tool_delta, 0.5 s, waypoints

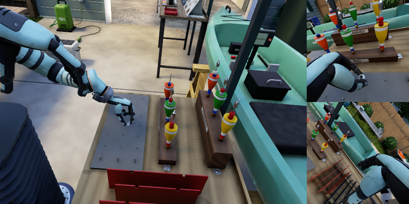R -141 170 230, 0 100 0, 99 0 14, 81, tips 13 -10 103, 18 89 104, 3 90 105. L -59 534 527, 24 86 -44, -88 0 -47, 2, tips 13 -29 105, 14 -52 105, 6 -37 55. Base. Camera 616, 5 63 77, 100 -7 0

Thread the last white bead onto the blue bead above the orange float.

R500500500500500500500 L493407420500500500498t501490497i501510497m500499497 B500500500
